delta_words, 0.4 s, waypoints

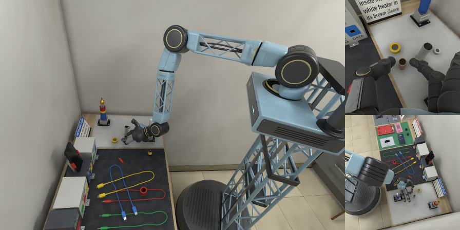R -147 910 839, -70 66 29, 39 0 92, 33, tips 0 -29 176, 30 122 159, 0 28 178, -30 125 157. Camera 1752, 10 63 77, 99 -16 0

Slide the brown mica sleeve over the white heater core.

R down 9 close 15t500508500i500503497m500492500r500500500
